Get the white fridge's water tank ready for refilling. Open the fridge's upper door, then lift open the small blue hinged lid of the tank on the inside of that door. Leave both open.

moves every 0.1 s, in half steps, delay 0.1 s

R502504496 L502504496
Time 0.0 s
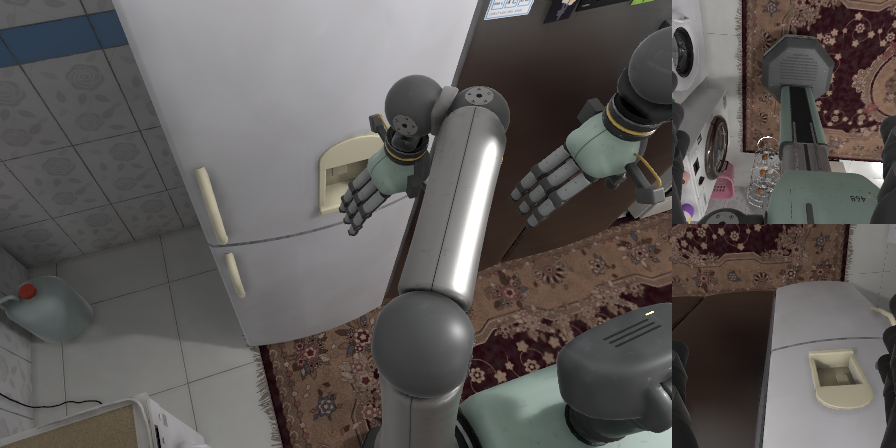C560 R589644348499600499405499468126t500425645i523574647m500574647r477574647e663620326 L530673360500600500595500532126t500576645i523426647m500426647r477426647e525619284

R499504497497500503500 L493516501500494496500t500496500i500504500m500504500r500504500
R497508501493502506500 L483532510502484490500t500493500i500508500m500508500r500508500e451510508
R493512506489504511500e507514535 L467550521503472482500t500490500i500510500m500510500r500510500e415520506
R488516508486506514500e511522552 L454564528504464476500t500489500i500510500m500510500r500510500e392536509
R488516512482506516500e515526556 L441574532503456471500t500491500i500510500m500510500r500510500
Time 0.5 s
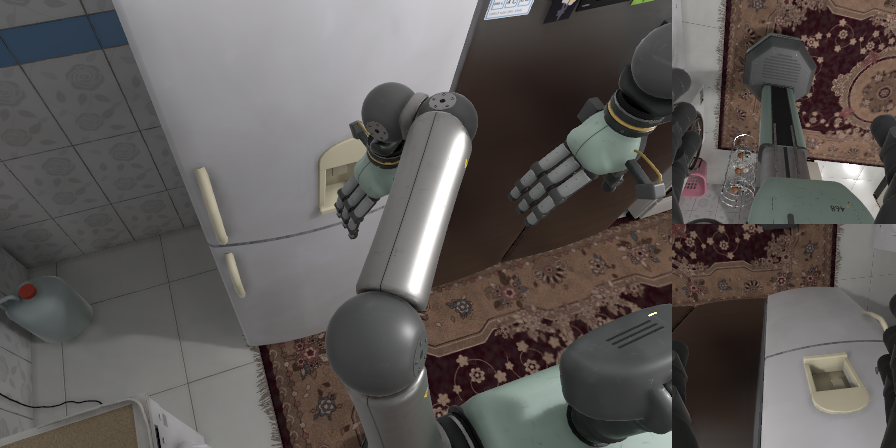C560 R589645349493600493405492470126t500425645i523574647m500574647r477574647e665622329 L526679364509600502589491545114t500567645i523435647m500435647r477435647e513621285

R494516515479506519500e518528555 L433576531504448469500t500492500i500510500m500510500r500510500
R501512513479506519500e521532552 L432570523503444471500t500494500i500511500m500511500r500511500
R510508513480506518500e523536553 L432568517503444471500t500494500i500511500m500511500r500511500
R520504515480508518500e528540553 L431566515503442471500t500493500i500511500m500511500r500511500
R526502522479510519500e532542552 L429562514503442471500t500492499i500504500m500504500r500504500
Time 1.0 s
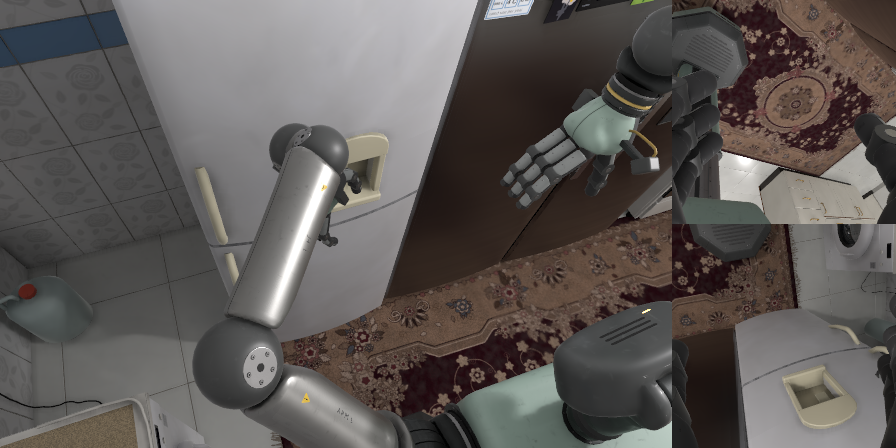C560 R588647354474593474407469480126t500425645i523574647m500574647r477574647e672631344 L505700373534592518546467583085t500556646i523453647m500453647r477453647e473646283

R534502527479510519500e535548551 L427564515503442471500t500491499i500505500m500505500r500505500
R538502533482510518500e539548542 L425564514503442473500t500491500
R546502536481510520500e546548530 L423566513501440472500t500499500i500502500m500502500r500502500
R552500537483512521500 L424564511502442470500t500489499i500508499m500508499r500508499
R562502539485512520500 L425562508502442470500t500499500i500501500m500501500r500501500
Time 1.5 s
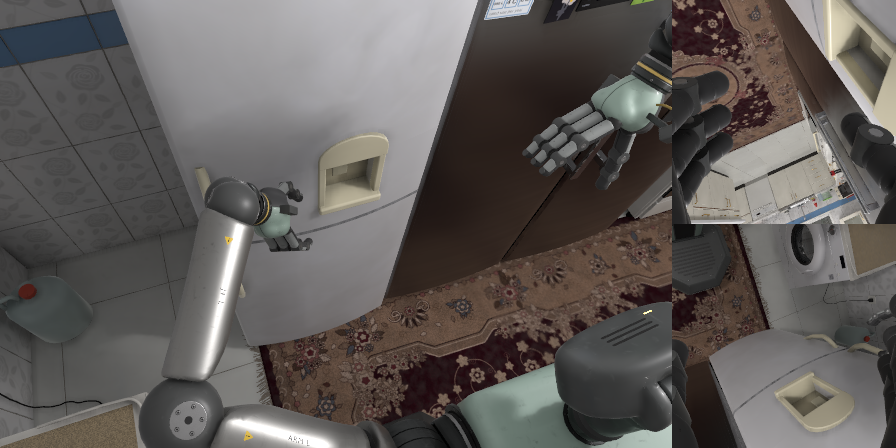C560 R597646363456582463413451495126t500425645i523574647m500574647r477574647e682640352 L486715377542582538493461592073t500548645i523457647m500457647r477457647e459665274

R568504539485512520500 L428560507503442473500t500497500
R572506541488514519500 L428560507502442475500
R575510542490514518500e553548498 L425562508500442474500t500499500
R576512541494514515500 L423564507501440472500
R575514538495514513500 L426562506503440473500
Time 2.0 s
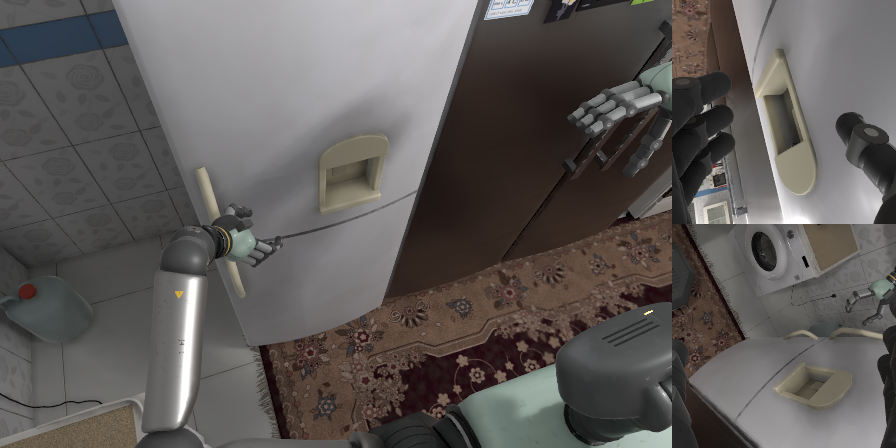C560 R615647375438568460423437512126t500425645i523574647m500574647r477574647e698654353 L465731381536571560437471572068t500544645i523458647m500458647r477458647e451684262

R572514535498514510500 L427560504503442473500
R571516532501512509500 L424560505503442473500
R567514526501510507500e529530488 L429556503502444475500
R559512520501510503500e522520488 L438552502501450477500
R546510515502508501500e514512493 L452540501502460484500
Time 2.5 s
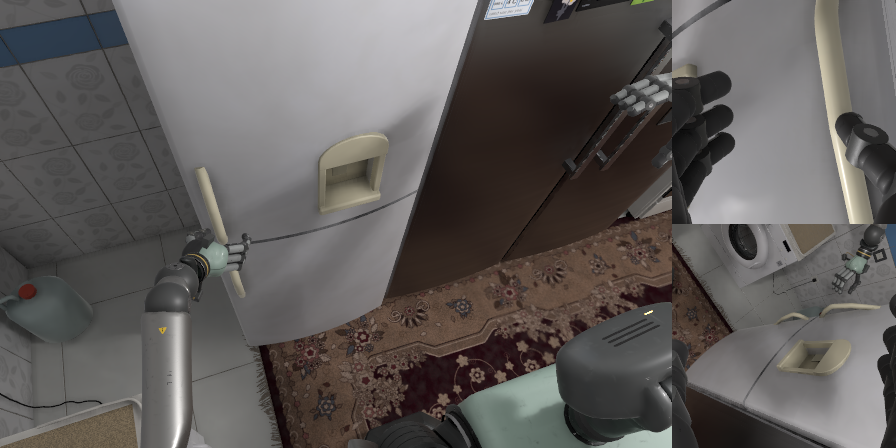C560 R634650384428561467431431521126t500425645i523574647m500574647r477574647e709666351 L445746383517564575405491529068t500544645i523458647m500458647r477458647e450695254

R535510510502506501500 L459536500502466486500
R520506504 L476522501502480490500
R508504501 L490510498502492496500
L499504497500498500500
R500502496
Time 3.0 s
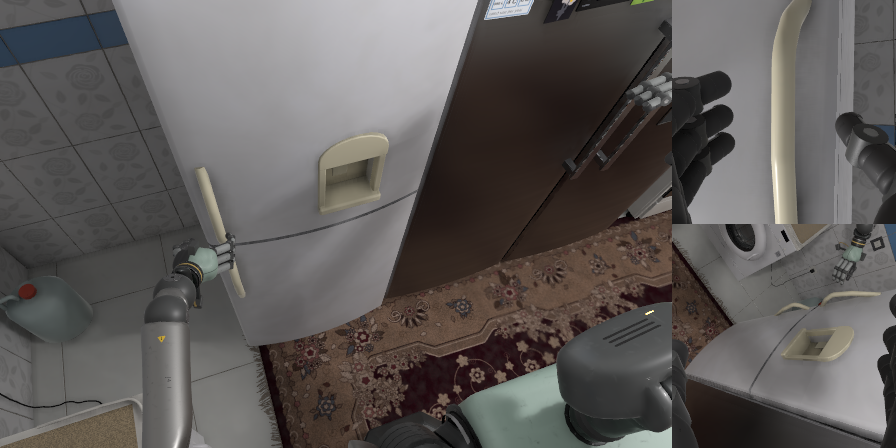C560 R640651387427561470432430523126t500425645i523574647m500574647r477574647e712669349 L437752384507562579400500509068t500544645i523458647m500458647r477458647e450698253

hold
hold
hold
R503504493 L503500497
hold
hold
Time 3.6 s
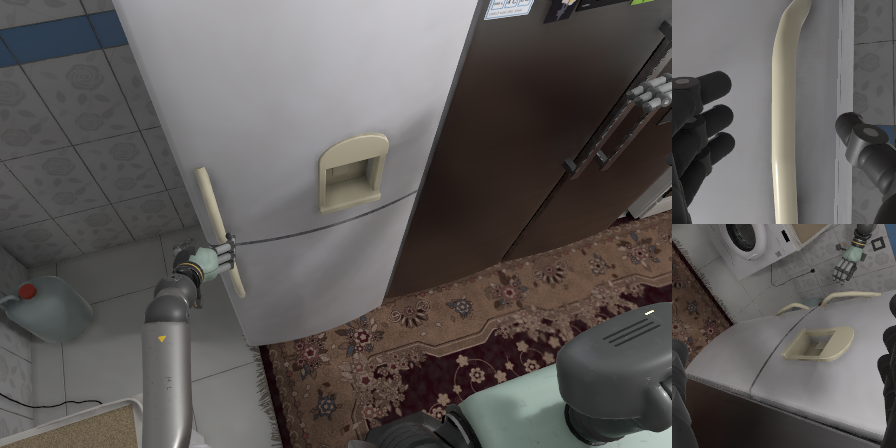C560 R640651386427561470432430523126t500425645i523574647m500574647r477574647e712669349 L437752384507562578400500509068t500544645i523458647m500458647r477458647e450698253

hold
L503510514t500499500i500501500m500501500r500501500
L505518530t500495500i500505500m500505500r500505500
L504524543
L503526545t500495500i500505500m500505500r500505500
L504526547t500495500i500505500m500505500r500505500
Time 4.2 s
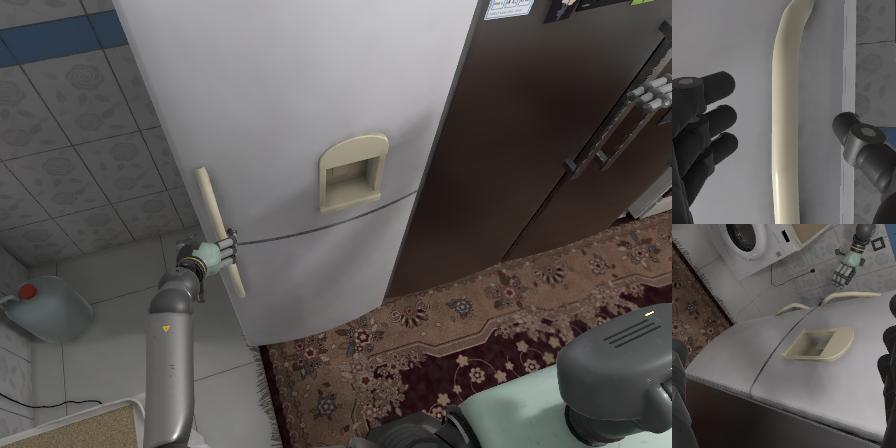C560 R640651386427562470432430523126t500425645i523574647m500574647r477574647e713670349 L438755389507562578400500509062t500541645i523462647m500462647r477462647e450696260

L504522543t500495500i500505500m500505500r500505500
R500502494 L502518536501502503500t500495500i500505500m500505500r500505500
L503516529t500495500i500505500m500505500r500505500
L504514521t500495500i500505500m500505500r500505500
L502508516t500495500i500506500m500506500r500506500
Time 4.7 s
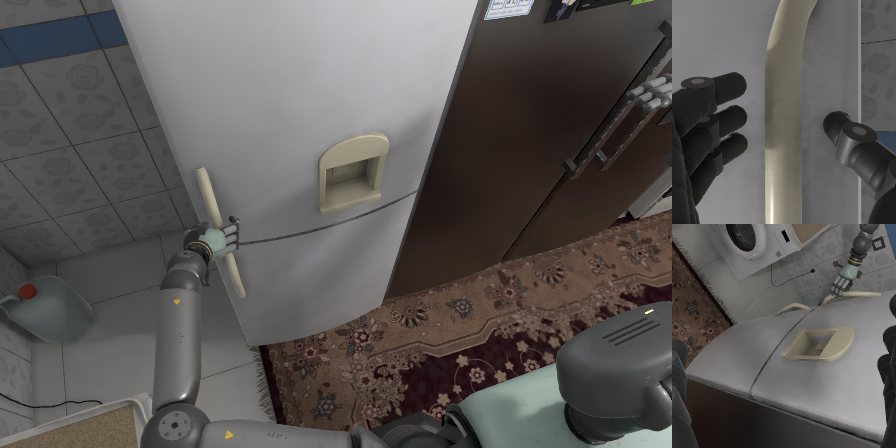C560 R640651386427561470432430523126t500425645i523574647m500574647r477574647e713670349 L438761401507562578400500510049t500535645i523468647m500468647r477468647e450696272

L501506507t500495500i500506500m500506500r500506500
Lt500494500i500506500m500506500r500506500
L501500498t500494500i500506500m500506500r500506500
Lt500494500i500506500m500506500r500506500
Lt500494500i500506500m500506500r500506500
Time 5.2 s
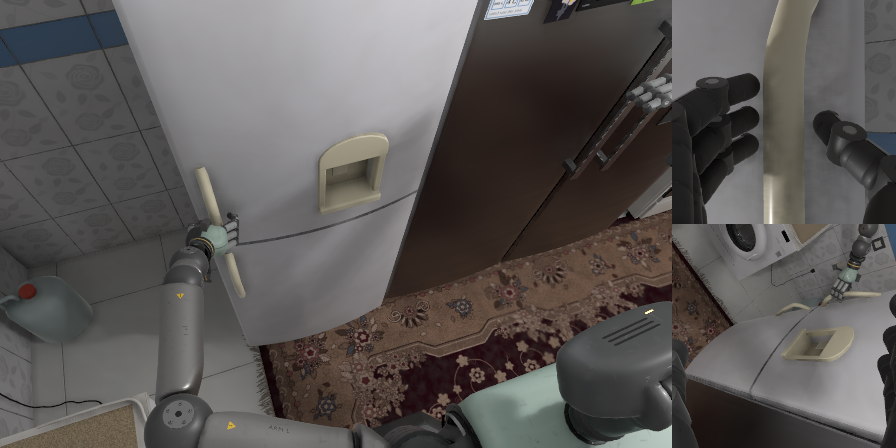C560 R640651386427561470432430523126t500425645i523574647m500574647r477574647e713670349 L439762403507562578400500509034t500528645i523477647m500477647r477477647e450697275

Lt500494500i500506500m500506500r500506500
Lt500494500i500501500m500506500r500506500
Lt500494500i500500499m500506500r500506500
Lt500494500m500506500r500506500
Lt500494500m500506500r500506500
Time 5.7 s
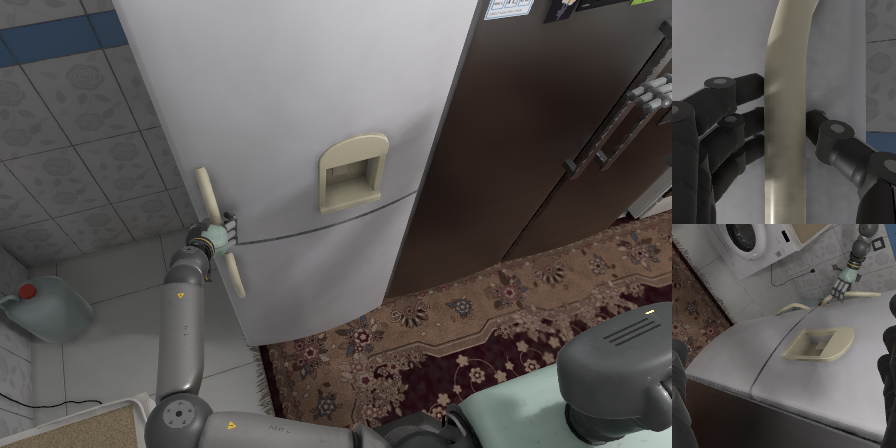C560 R640651386427561470432430523126t500425645i523574647m500574647r477574647e713670349 L439762404507562578400500510017t500520645i523479647m500485647r477485647e450697275

Lt500494500m500506500r500506500
Lt500494500m500506500r500506500
Lt500494500m500501500r500506500
Lt500492496i500506498m500505497r500504497
Lt500484492i500511497m500510495r500507496
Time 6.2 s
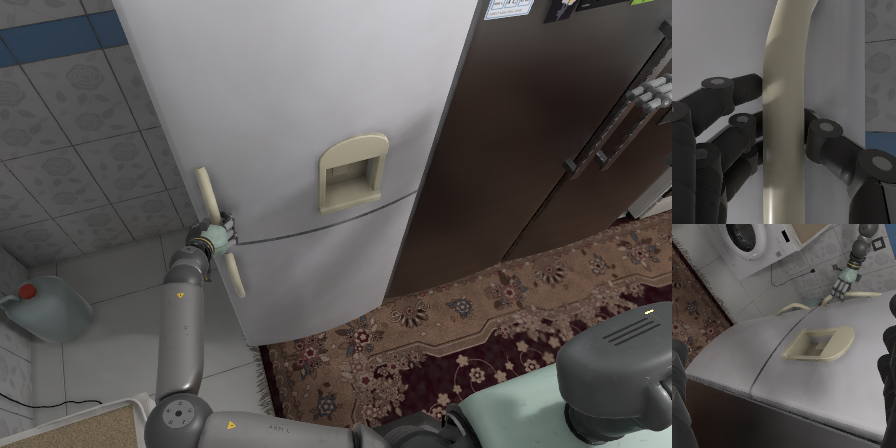C560 R640651386427561470432430523126t500425645i523574647m500574647r477574647e713670349 L439762404507562578400500509005t500513646i523479647m500491648r477494647e450697275

Lt500477486i500515495m500515493r500510494
Lt500477486i500516494m500515493r500509495
Li500517494
Lt500480489i500518494m500514494r500504499
L509496484r500502500
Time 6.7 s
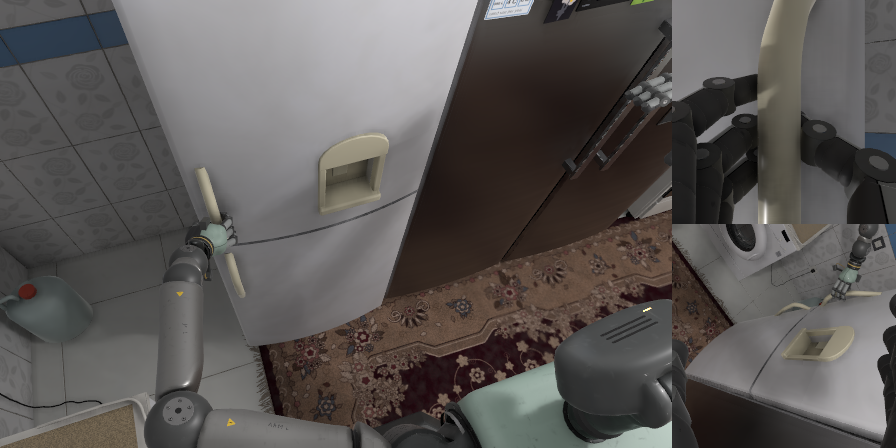C560 R640651387427561470432430523126t500425645i523574647m500574647r477574647e713670349 L438763405507562578400500509000t500507642i523480646m500494646r477505640e450697275

L512496477500502500500
L517496470
L522496464499504502500t500479488i500518493m500514493r500502499
L529496456499506502500
L533496451
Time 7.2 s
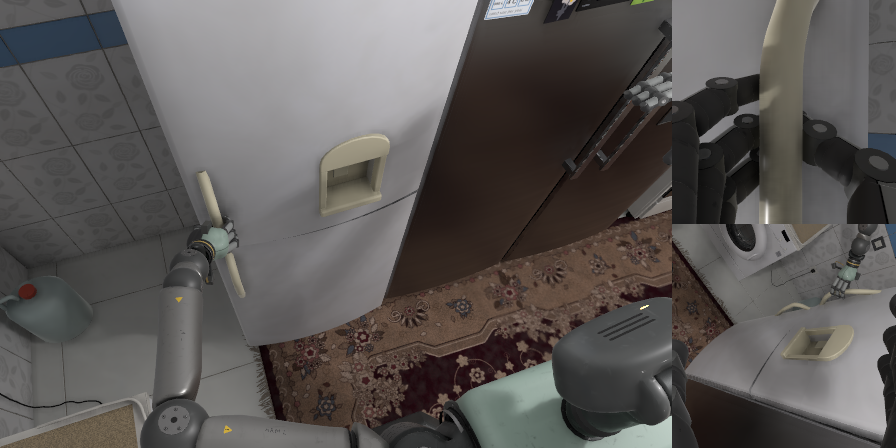C560 R640651387427562470432431523126t500425645i523574647m500574647r477574647e713670349 L440762401509561578401501511000t500508643i523481646m500495646r477507641e450697271

L536496450499506502500t500480489
L535496452499506502500
L539498447500508500500i500516494r500499502
L547498439500508500500r500498502
L556498433499508502500i500516493r500497503
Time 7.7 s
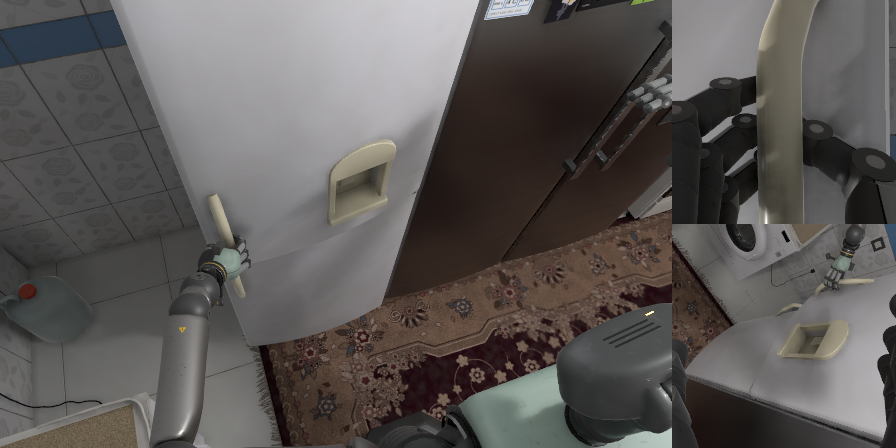C560 R640651386427562470432430523126t500425645i523574647m500574647r477574647e713670349 L449762388513561578401501515000t500505642i523484646m500494646r477510638e449699258

R506502492 L563496427499510502500i500516493r500496503
L565496427499510502500m500516493
L565498432499510502500
L566498436497510501500t500482490r500500501
L566500436497508501500r500502500
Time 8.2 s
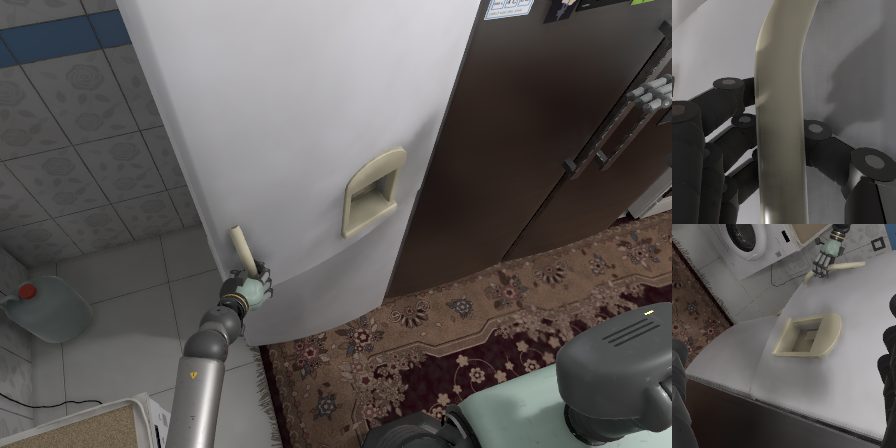C560 R640651386427561470432430523126t500425645i523574647m500574647r477574647e713670349 L465762370518561577403500523000t500504642i523486646m500493647r477508640e453705239

L567502437497508501500t500483491i500511495r500504498e520520446
R500502496 L567502439498508499500m500518492e521524455
L560502445498508499500t500483490i500511495r500501500
L553502451498508499500t500483490r500499501
L543502459497506501500m500520491r500499501
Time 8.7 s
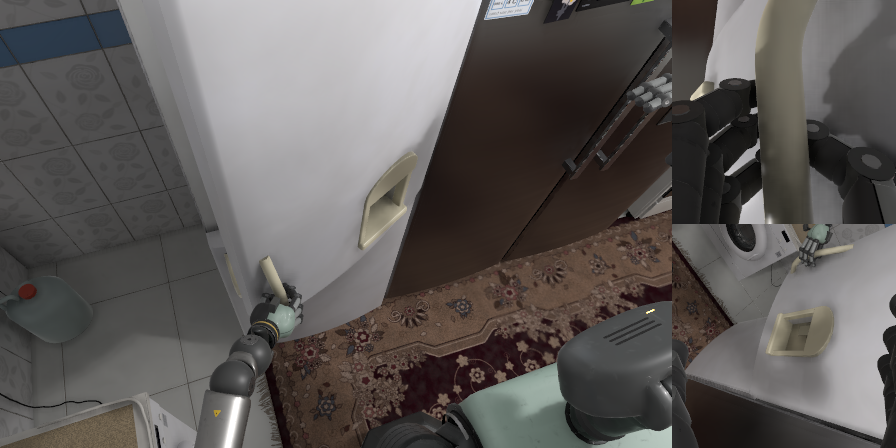C560 R641651386427561470432430523126t500425645i523574647m500574647r477574647e713670349 L484761355523561576404500530000t500503642i523490644m500492648r477511639e458710225

L533504468497504501500i500511495
L522504474498504499500
L513504479t500481488i500509496r500501500
hold
L496504490
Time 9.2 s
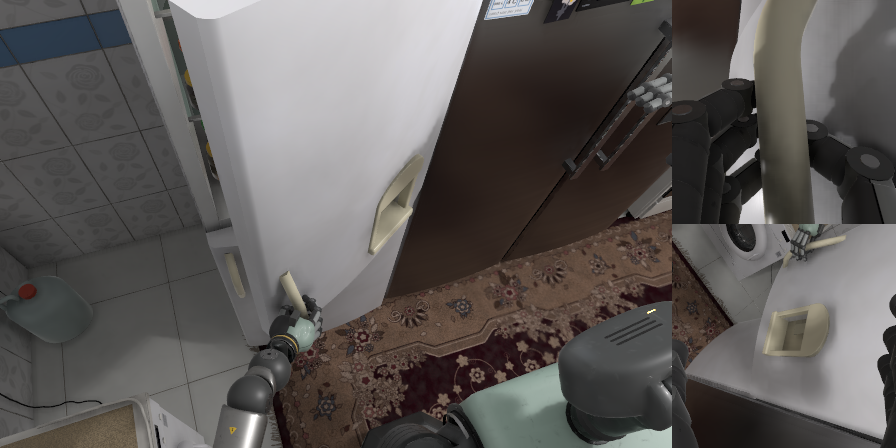C560 R641651387427561470432430523126t500425645i523574647m500574647r477574647e713670349 L494761349526561575406500533000t500502642i523491645m500492648r477510640e461711220

Lt500481488i500510496
hold
L498502495500500500500
Lm500522490
hold
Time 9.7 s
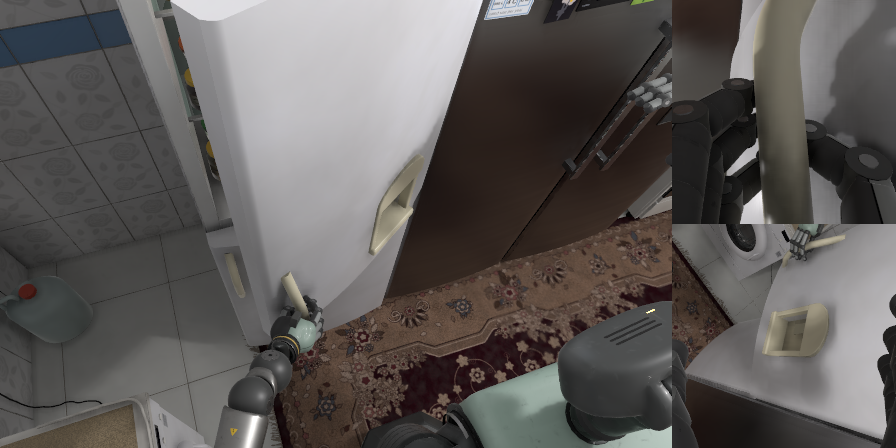C560 R641651387427561470432430523126t500425645i523574647m500574647r477574647e713670349 L494761348526561575406500533000t500501642i523491645m500491648r477511640e461711220

hold
R498502495 Lt500483489i500507496m500518492
Lt500493496i500503499m500508497
Lt500501500i500499500m500501500
Lt500502500m500499500r500499500
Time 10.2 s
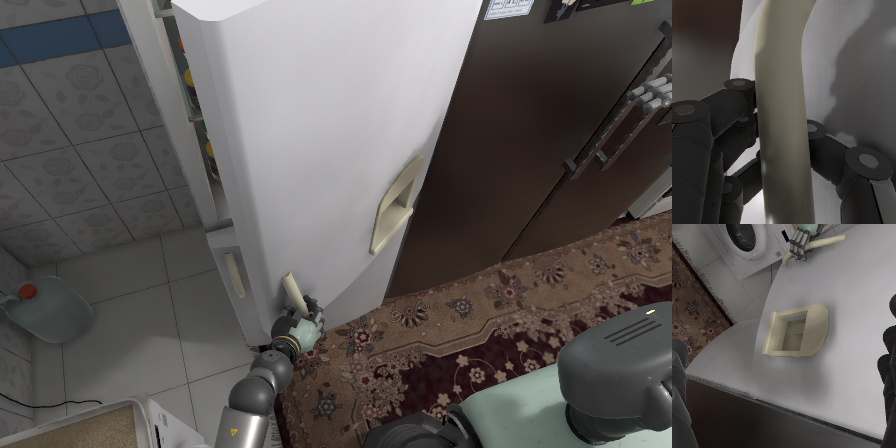C560 R641651386427561470432430523126t500425645i523574647m500574647r477574647e713670349 L494761348526561575406500533000t500502642i523492645m500491648r477511640e461711220

Lm500499500r500498500
Lt500501499i500500499m500499499
Lt500502499i500499499m500498499r500497500
Lt500507500i500494499m500494499r500490502
Lt500514502i500488501m500493499r500479505
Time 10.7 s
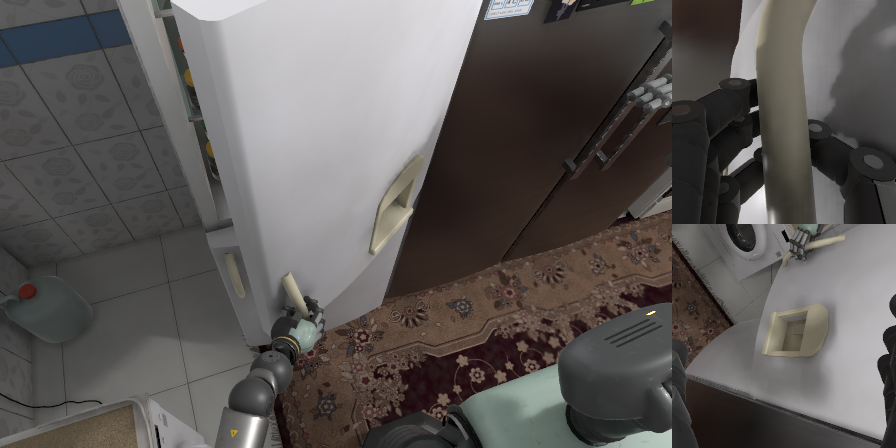C560 R641651386427561470432430523126t500425645i523574647m500574647r477574647e713670349 L494761348526561575406500533000t500505642i523488645m500488648r477508640e461711220

Lt500520502i500482501m500492499r500480505
Lt500523501i500485501m500491499r500480504
Lt500525501i500488501m500490500r500480503
Lt500523499i500491500m500490500r500482502
Lt500510500i500495500
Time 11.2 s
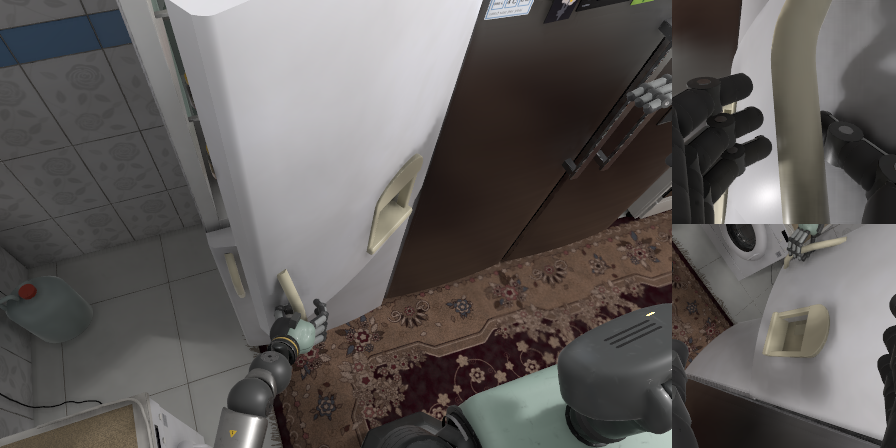C560 R640651386427561470432430523126t500425645i523574647m500574647r477574647e712669349 L493761348526561575406500533034t500529644i523470646m500477647r477482646e461711220

Lt500501500i500498500
L494502484t500495501i500501500
L487504464t500494501i500502500
L479502448500502500500t500495501i500503500
L474500437t500496500i500503500
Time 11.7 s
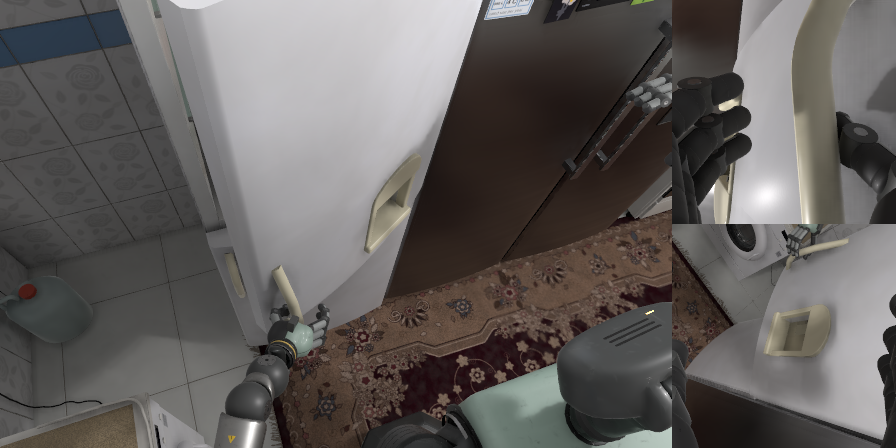C560 R640651387427561470432430523126t500425645i523574647m500574647r477574647e712670349 L492761345526561575406500533048t500535645i523466646m500470647r477471647e463712216

L458496439500504500500t500495500i500503500e544516447
L443492450500506500500t500498500e533512464
L424486470500510500500e505496493
L409482490500514500500e482486518
L407474511500518500500e460480544
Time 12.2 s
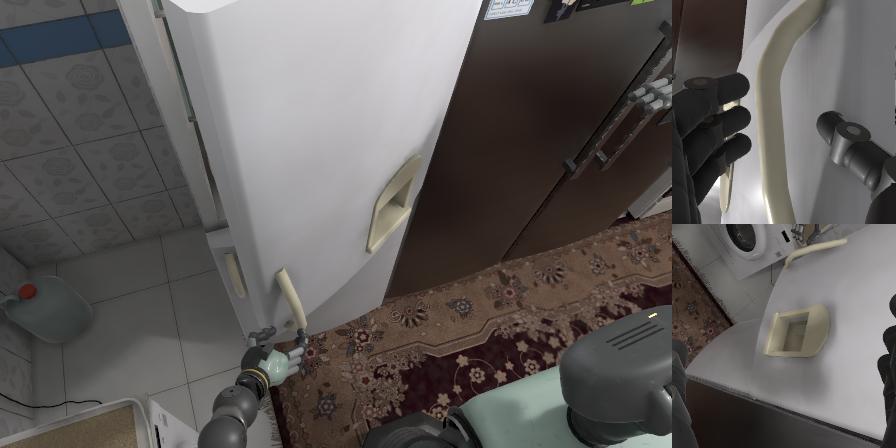C560 R641651386427561470432430523126t500425645i523574647m500574647r477574647e712670349 L479759331530561573407500538044t500531645i523470646m500470647r477470647e473715204

L414466525500520500500
L424462537500520500500
L431456547500520500500
L435452553500522500500
L439450557500522500500
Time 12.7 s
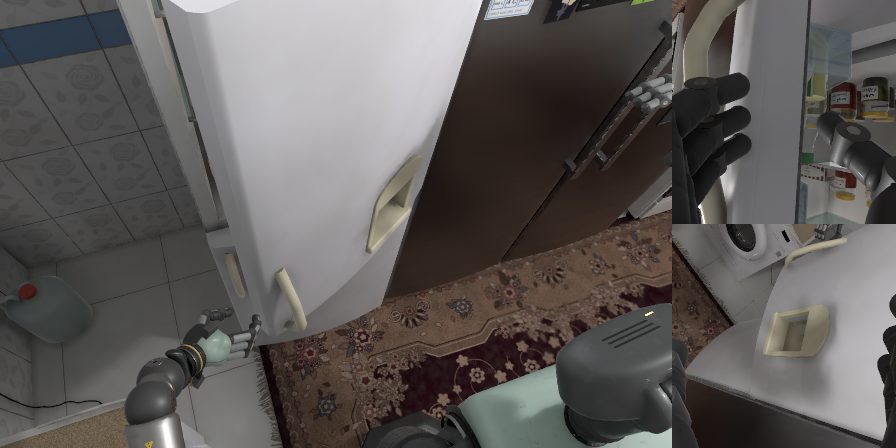C560 R640651386427562470432430523126t500425645i523574647m500574647r477574647e712670349 L454748340545561566417501556044t500531645i523470646m500470647r477470647e457705227

L450444562502522501500
L462440564502524501500
L478438562500524500500e480446641
L492436562500522500500e497426642
L502436557499520502500e513414631
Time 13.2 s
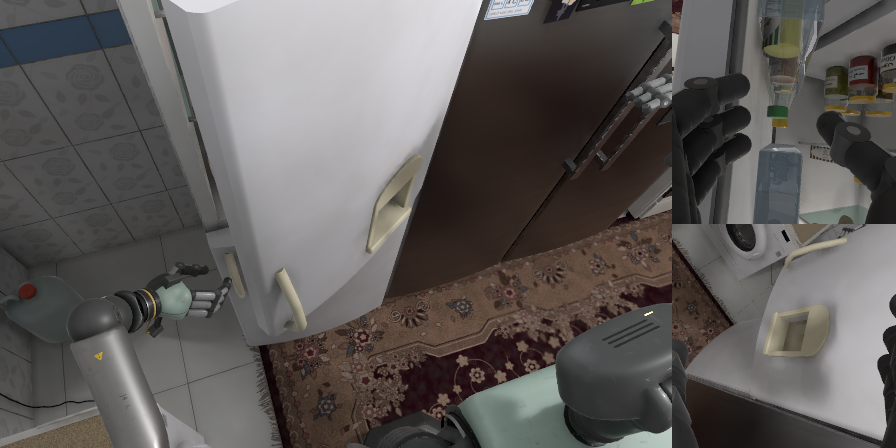C560 R640651386427562470432430523126t500425645i523574647m500574647r477574647e713670349 L444734356558560556430501572044t500531645i523470646m500470647r477470647e450697255

L512440555501518503500e529404627
L519442558502518501500e543404624
L530448562502514501500e547420600
L542454565502514501500e542440572
L546464556500512500500e532460548
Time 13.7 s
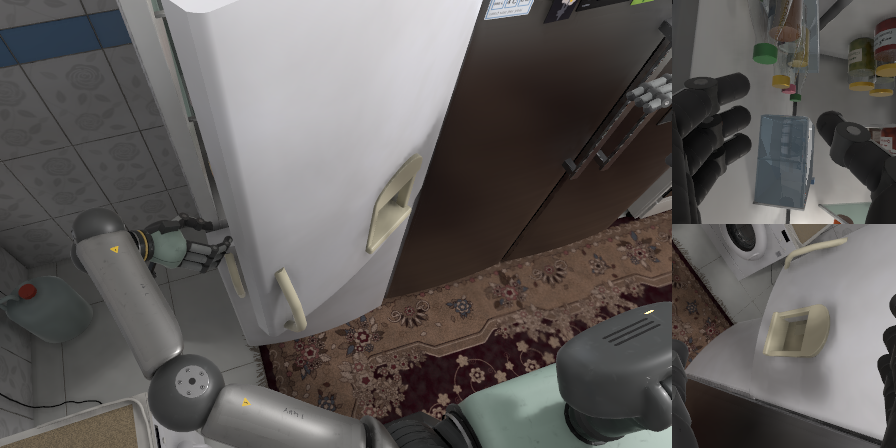C560 R640651386427561470432430523126t500425645i523574647m500574647r477574647e713669349 L448718372566559545444500583044t500531645i523470646m500470647r477470647e457675286

L543470546500508500500
L535480536500506500500
L526486526502504501500
L514494512
hold
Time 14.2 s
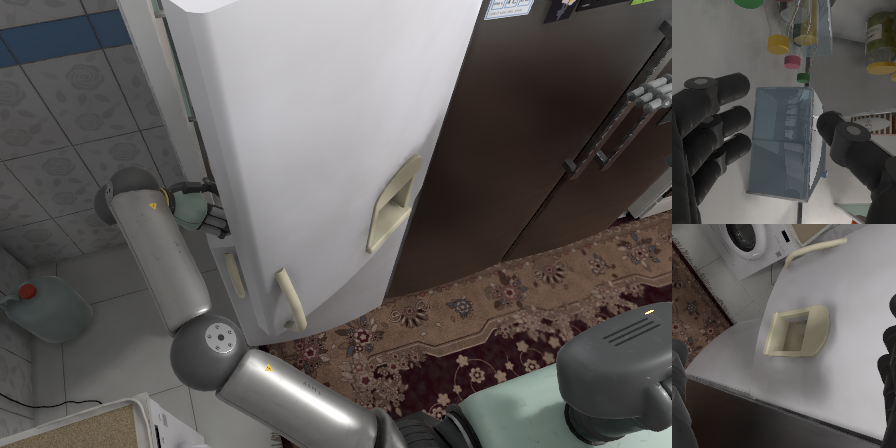C560 R641651386427561470432430523126t500425645i523574647m500574647r477574647e713670349 L458710385570560540451500587044t500531645i523470646m500470647r477470647e463669296

L502502496501500498500
hold
hold
hold
hold
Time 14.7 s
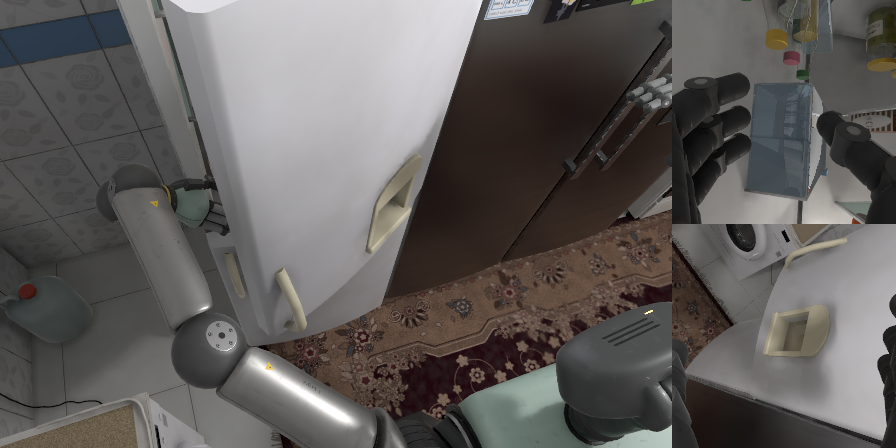C560 R640651386427561470432430523126t500425645i523574647m500574647r477574647e713670349 L458709385570559540451500587044t500531645i523470646m500470647r477470647e463669296

L502504496
hold
hold
L504502495
L519502491
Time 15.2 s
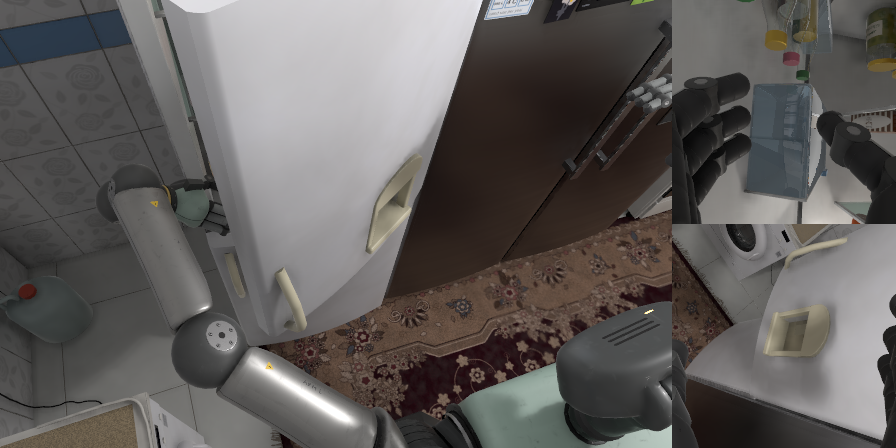C560 R640651386427561470432430523126t500425645i523574647m500574647r477574647e713670349 L458710385570559540451500587044t500531645i523470646m500470647r477470647e463669296

L534500486
L539500473e477508451
L542500461500502500500e473512439
L547500450500504500500e477514436
L554500444498506499500
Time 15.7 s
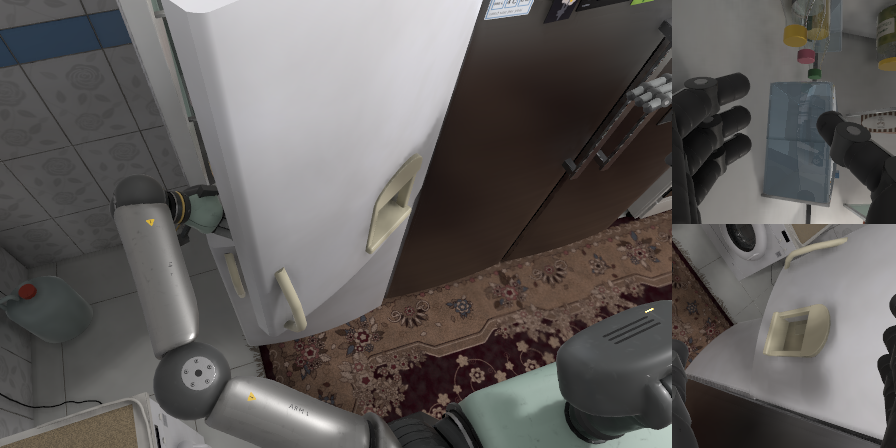C560 R641651386427561470432430523126t500425645i523574647m500574647r477574647e713670349 L466709381570559540451499587044t500531645i523470646m500470647r477470647e457673285

L566500441498508499500
L578498437500508500500r500495500
L586496434500510500500
L587496437500510500500r500494500
L589498442499510502500
